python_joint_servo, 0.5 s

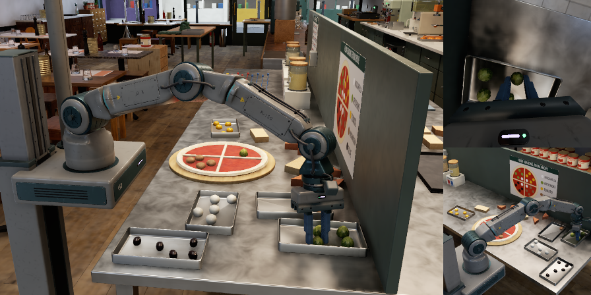R joints 17 66 -13 48 5 60 48, 722 -291 25, 6 -16 -99, -95 -33 0, 27. Torso joints 556. Base. Camera 607 -1195 564, -11 94 -34, 99 12 0
arm.servo_j([0.288, 1.151, -0.221, 0.837, 0.083, 1.051, 0.833])
arm.gripper.move(0.027)
torso.move(0.556)
base.move(0.000, 0.000, 0.000)

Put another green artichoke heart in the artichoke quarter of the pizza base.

arm.servo_j([0.200, 0.907, -0.210, 1.156, 0.052, 0.961, 0.768])
arm.gripper.move(0.025)
